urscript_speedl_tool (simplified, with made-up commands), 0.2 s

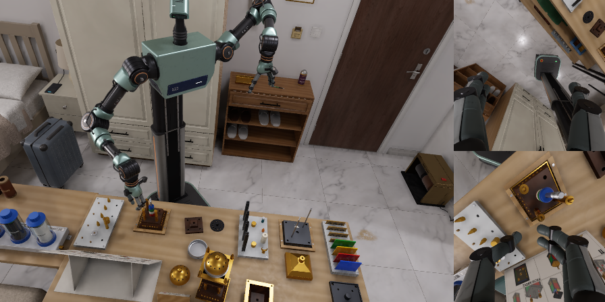R -329 1206 901, 1 100 -3, 83 -3 -55, 24, tips 0 -21 145, 12 20 146, -12 20 147. L 252 796 1385, 0 100 0, -81 0 -59, 126, tips 0 75 145, 12 -74 147, -12 -74 147. Base. Camera 1377, 6 67 74, 100 -9 0

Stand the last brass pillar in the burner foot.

right: speedl(in_tool([-0.166, -0.147, 0.025, 0.01, 0.01, 0.00]), a=5)
right: rq_move(205)
right: set_thumb([0.000, 0.000, 0.000])
right: set_index([0.000, 0.000, 0.000])
right: set_middle([0.000, 0.000, 0.000])
left: speedl(in_tool([0.000, 0.000, 0.000, 0.00, 0.00, 0.00]), a=5)
left: rq_move(0)
left: set_thumb([0.000, 0.000, 0.000])
left: set_index([0.000, 0.000, 0.000])
left: set_middle([0.000, 0.000, 0.000])
set_base([0.000, 0.000, 0.00])
